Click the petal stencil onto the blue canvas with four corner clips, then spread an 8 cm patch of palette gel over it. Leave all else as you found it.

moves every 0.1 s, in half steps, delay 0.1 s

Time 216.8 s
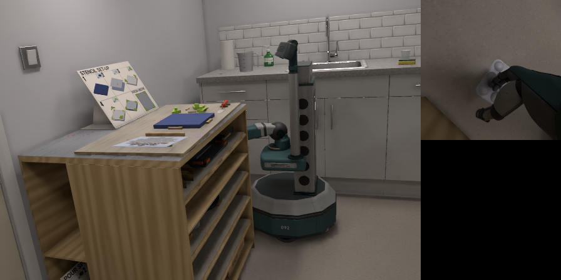C517 R463798778486580442519560578060t515509624i521585625m504584625e503659788

R499466504500516500500
R498478502500510500500
R500488502500506500500i500499500m501500500
hold
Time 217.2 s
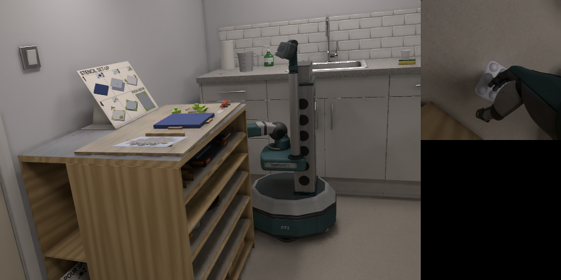C517 R463793779480580443526560576060t515509624i521585625m504584625e503652788

hold
R500500500
hold
R501500506
R510498541
R521496579
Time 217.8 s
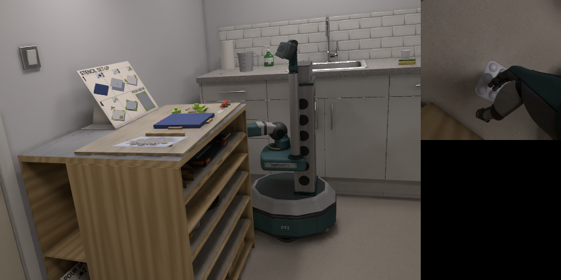C517 R463792779480580443527560575060t515509624i521584625m504584625e503651789

R527496599
R527498599500502500500
R527496599
R523496589500502500500
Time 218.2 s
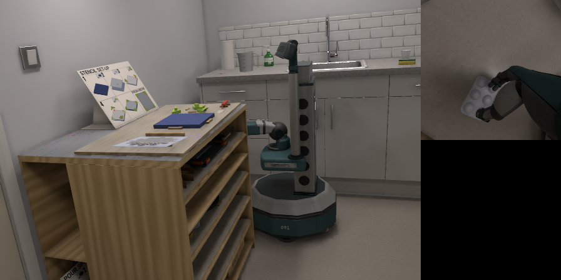C517 R468792797480580443527560575060t515509624i521584625m505584625e503649802

R517498558
R507500525500502500500
hold
hold
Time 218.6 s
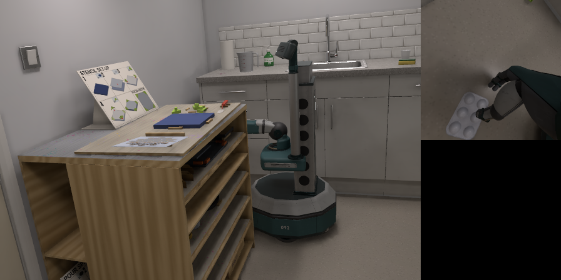C517 R471791810479580444528560575060t515509624i521584625m505584625e505648812

hold
Rt504502500i500504500m500501500
Rt530519499i501519497m499512502
Rt551543486i503537489m499536498
Rt550564468i505546480m500550490
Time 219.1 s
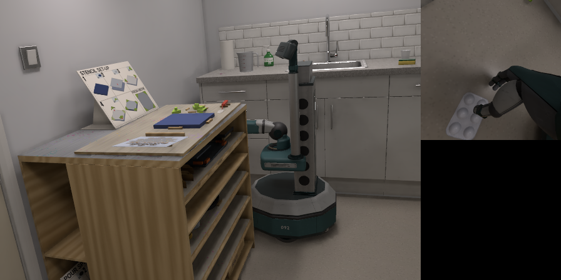C517 R471791810479580444528560575060t532518625i521595624m504591627e505648812

Rt520572455i504535481m501548482
Rt492558460i503522483m501530483
Rt484533477i501511489
Rt493510492i500503497m500503497
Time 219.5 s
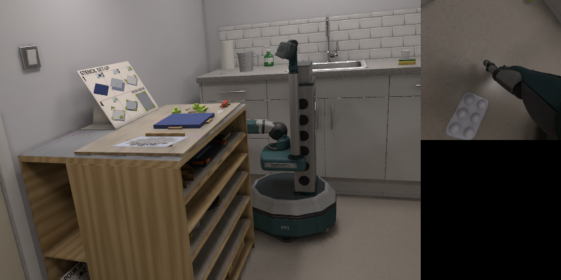C517 R471791810479580444528560575031t566596579i526638602m505645610e505648812

Rt496494506i494479517m499478513
Rt492478513i491445529m499431514
Rt481465512i492419523m501404481
Rt469456501i497429508m502423455
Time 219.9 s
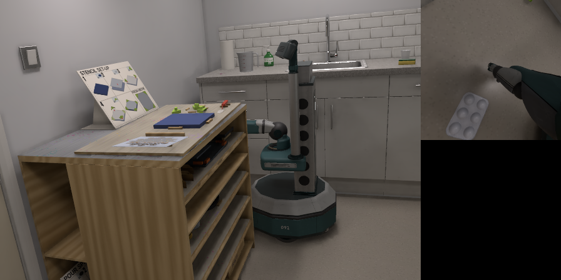C517 R471791810479580444528560575000t555589586i519607623m503601625e505648812

Rt472463495i499460499m503464454
Rt481476494
Rt490488497i500497499m500499492
Rt496498497i501496499
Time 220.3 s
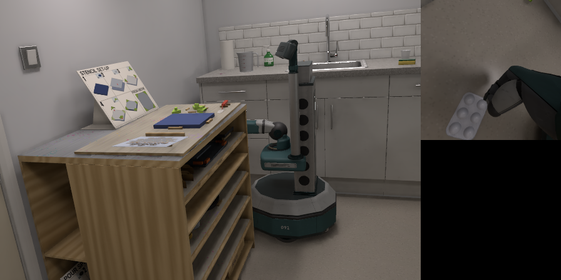C517 R471791810479580444528560575000t525547584i516553626m506544576e505648812

R500504500t498499499i501496499m500500499
R502514500t499499498
R502522500
R500524500t499499498
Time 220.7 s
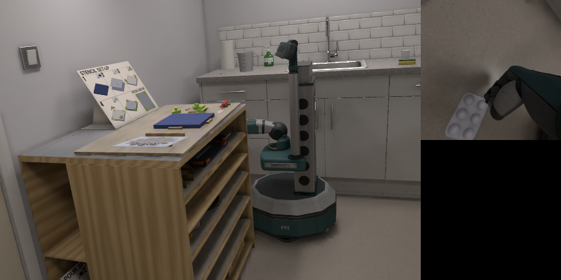C517 R472793810479580444528560575000t522544581i517548625m506544575e505649812

R498524500t499500499
R500524500
R500522500
R500522500
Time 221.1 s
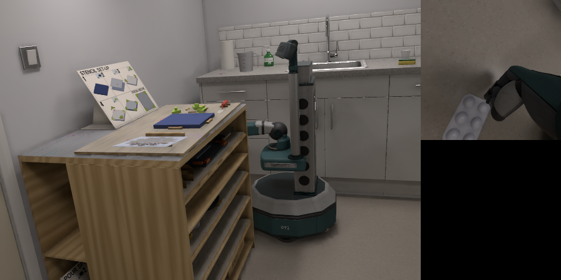C517 R472798810479580444528560575000t521544580i518548625m506544575e504654812

R500522500
R502524500
R498518500
R500510500
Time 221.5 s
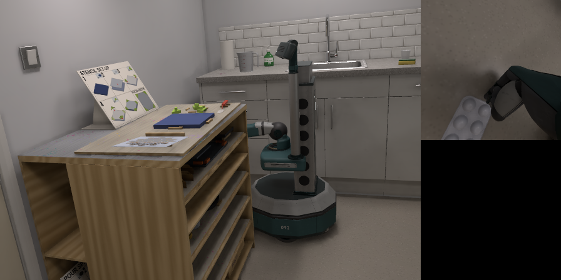C517 R472803810479580444528560575000t521544580i518548625m506544575e504659812

hold
hold
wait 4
R497510496
R497518493
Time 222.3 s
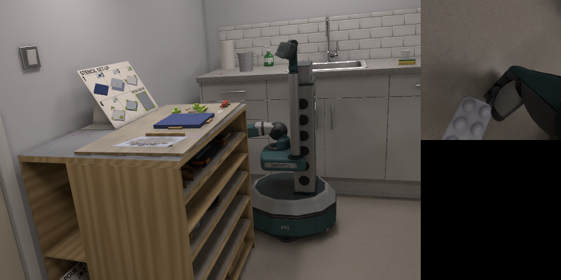C517 R472804810479580444528560575000t521544580i518548625m506544575e504660812

R499518492
R499512496
R500508500
R500506500
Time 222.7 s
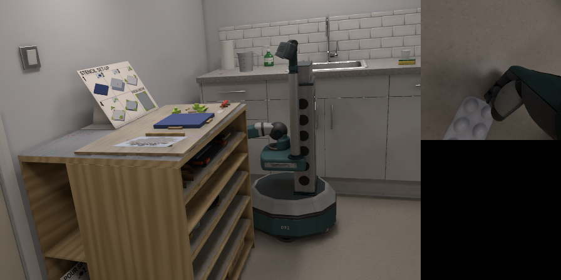C517 R471807809479580444528560575000t521544580i518548625m506544575e504664811

R500504500
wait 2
R500500500
Ri499502501
R500498492
R499500484
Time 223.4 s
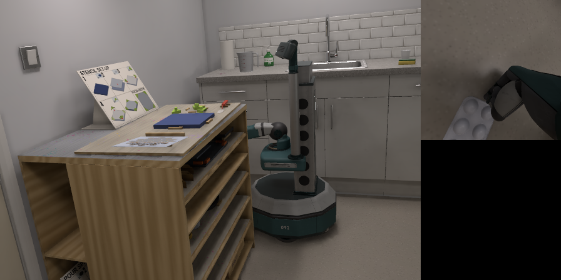C517 R471807809479580444528560575000t521544580i518547624m506544575e504664811

R499500476
R501500471i500501500
R500500469
R500500469
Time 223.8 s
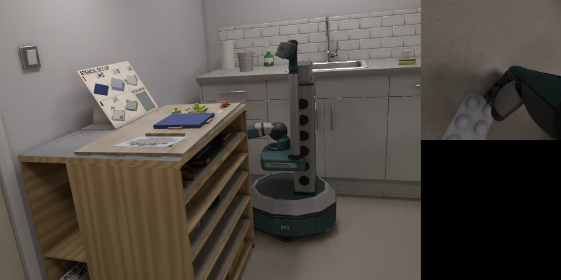C517 R471807805479580444528560575000t521544580i517547624m506544575e504664807

R500500469
R500500469i500502501
R502500469
R502500469
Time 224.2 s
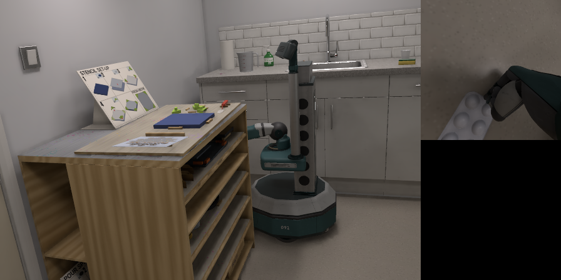C517 R471807798479580444528560575000t521544580i518546624m506544575e503664803

R500500469
R500500469i499501500
R500500469
R500500469
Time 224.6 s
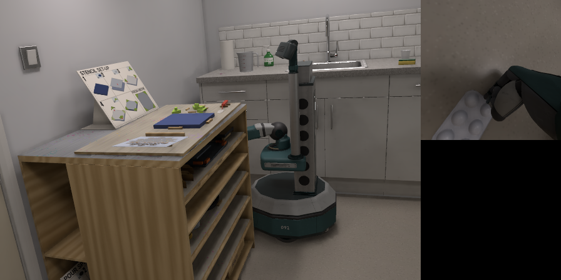C517 R471807792479580444528560575000t521544580i518547624m506544575e503663798

R501500471
R501500473
R501500482
R500500490
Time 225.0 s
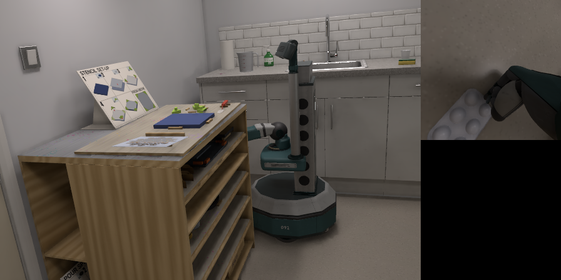C517 R471807786479580444528560575000t521544580i518546624m506544575e503663793

hold
hold
hold
R499500496i500502501
R499500494500502500500
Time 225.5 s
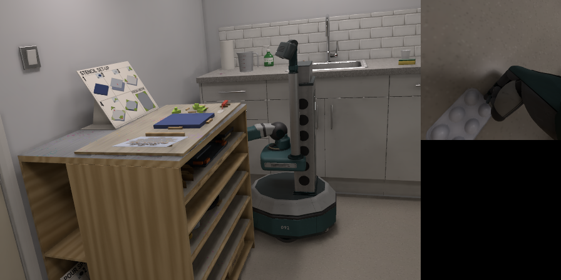C517 R471807784479580444528560575000t521544580i518546624m506544575e503664792

R499500492500504500500
R497500493
R496500491500502500500
R496502491500504500500i499501500
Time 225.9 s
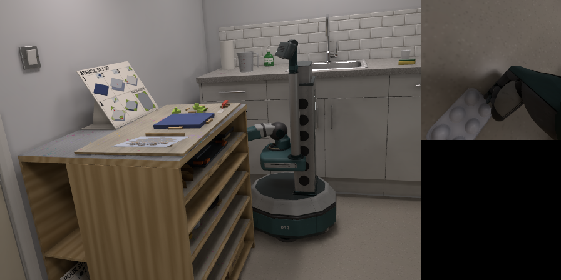C517 R471807783478580444529560574000t521544580i518547624m506544575e503663791

R496504491
hold
Ri499501500
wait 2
R499500494
R499494494
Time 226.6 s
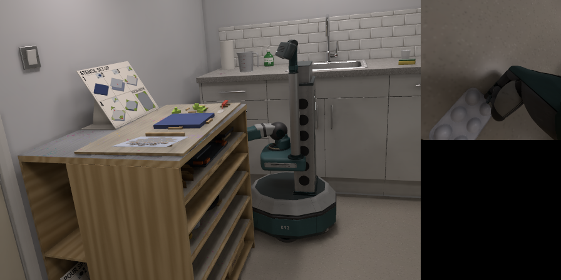C517 R471807783477580445531560574000t521544580i517548625m506544575e503663791

R497492494
R497490494
R497488494i500499500
R497488494
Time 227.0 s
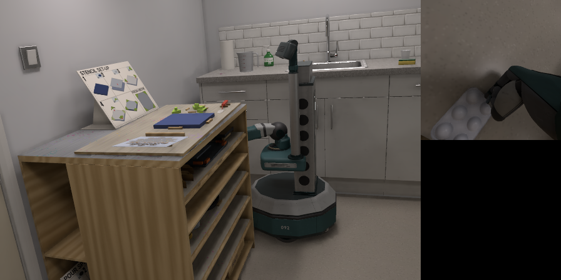C517 R471806782477580445531560574000t521544580i517550625m506544575e503662790

R497490494i500497499
R499490496i501495498
R497492496
hold
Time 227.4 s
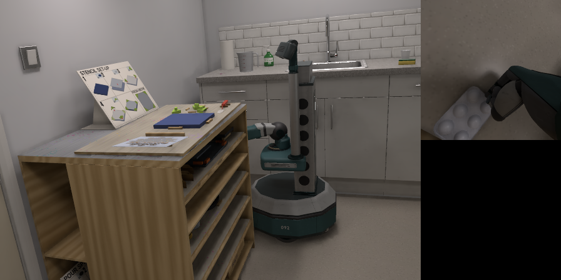C517 R471803782477580445531560574000t521544580i516554626m506544575e503660790

Ri501492498
hold
Ri501491497
hold
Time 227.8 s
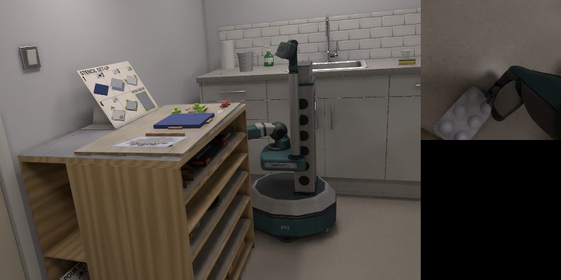C517 R470803782477580445531560574000t521544580i516553626m506544575e503659790

R499500496i502490497
R499492494
R497484493500500500500i501491497
R496478491500502500500i502488496
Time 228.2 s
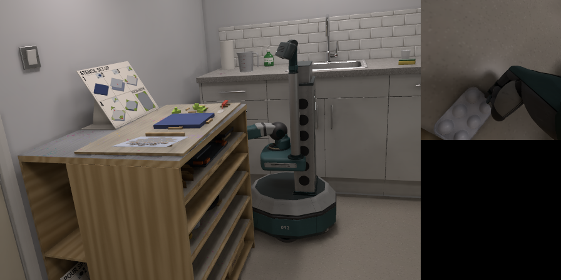C517 R471802782477580445531560574000t521544580i517551626m506544575e503658790

R496478489
R496480489500502500500i502488495
R493482487500502500500i501491497
R493482485500502502500
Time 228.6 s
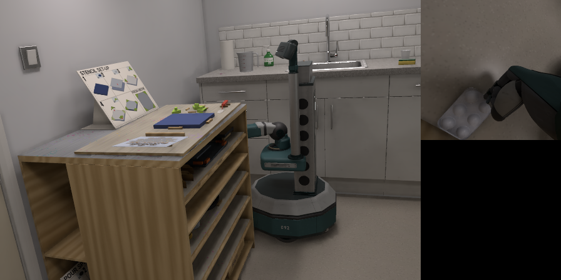C517 R470797782476580445533560573000t521544580i518547624m506544575e503654790

R495482483500502502500i501492497
R495482483
R495484483500502500500i501494497
R494486481i501494497
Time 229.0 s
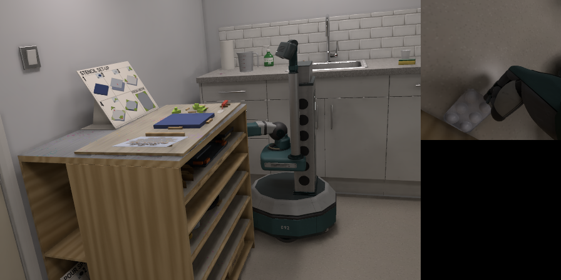C517 R470793780474580446534560572000t521544580i518544623m506544575e503649788

R492484481i500497499
R494486481i500499500
R494488481
R494488481500498502500
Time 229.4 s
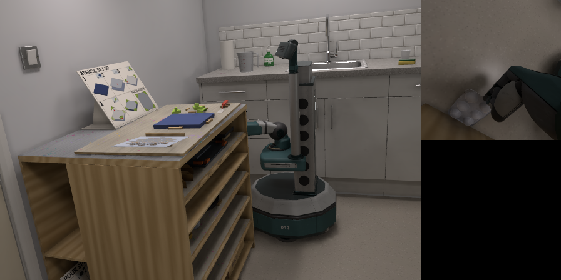C517 R469789778474580446535560572000t521543581i518543623m506544575e504646787

R494488481498496502500i500499499
R496488480499494506500
R496488480500494508500i499502501
R497488482498494511500i498507503
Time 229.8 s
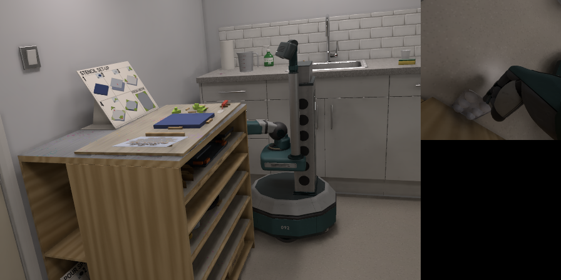C517 R468785774473579445532561572000t521544580i519539621m506544575e505643785

R495488483498494511500i498508503
R495486483498494513500i499503501
R495484483498492513500
R497486484498492513500
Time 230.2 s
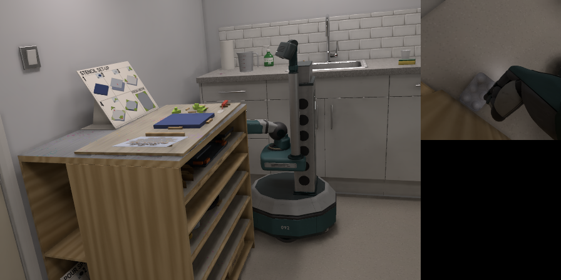C517 R467783771469576443524564573000t521544580i518545624m506544575e506640782

R497488484498494511500
R498492490i500502501
hold
R498500500500500502500
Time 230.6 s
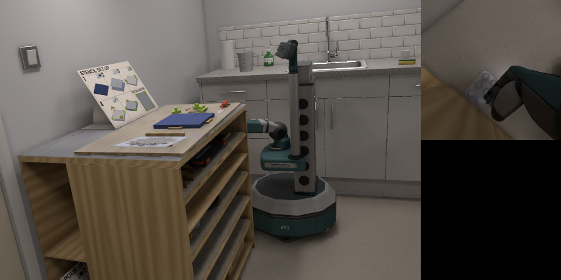C517 R466780768466573441516566573000t521544580i517546624m506544575e506638781

hold
R500500500
R500500500500500500500
R501502504
R505518528501504494500
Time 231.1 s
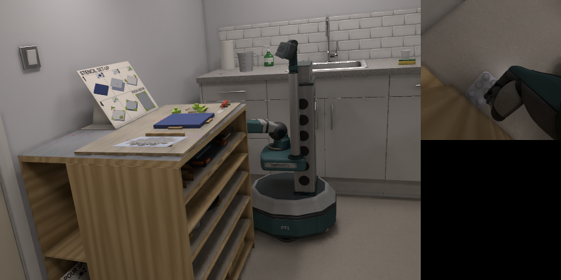C517 R466780768466573441515567573000t521544580i518548625m506544575e506638781

R510536555503508485500
R510548565503508483500
R510552561503508485500
R509558549501508485500
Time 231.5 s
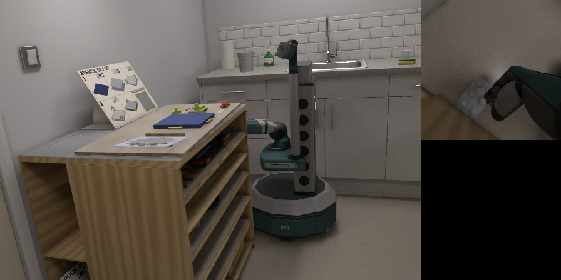C517 R467786777469576443523564573000t521544580i518548625m506544575e504643787

R509560535502506487500
R506562523500506492500
R503560516501504494500
R501538508
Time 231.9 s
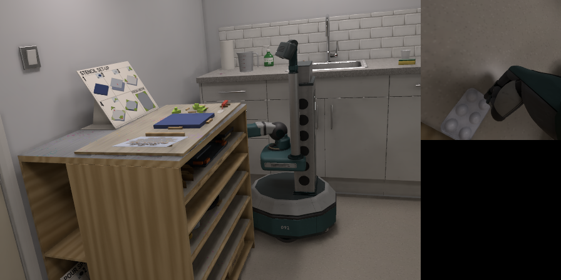C517 R469799785473579445532561572000t521544580i518548625m506544575e503655792

R500514502500502498500
hold
R500500500500500500500
hold
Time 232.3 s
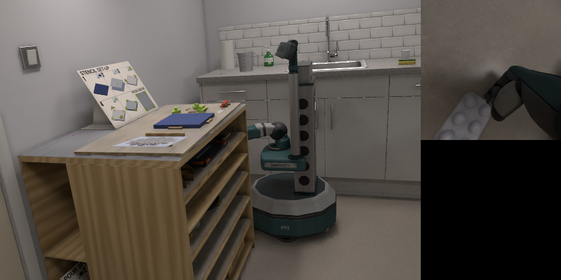C517 R469804786474580446535560572000t521544580i518548625m506544575e503661793

hold
R500506498
R499512496
R499516496
R500516498
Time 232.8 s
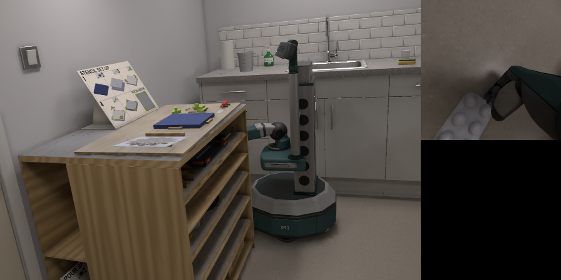C517 R469806786474580446534560572000t521544580i518548625m506544575e503662793

R497510494
R498504488
R495500487
R496500489
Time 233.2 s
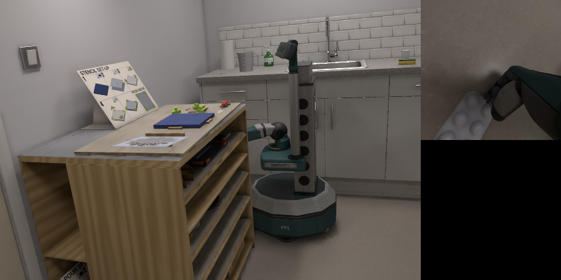C517 R469807784474580446534560572000t521544580i518547624m506544575e503664792

R496502491i499501500
R497502493
R499498494
R499494494i499501500
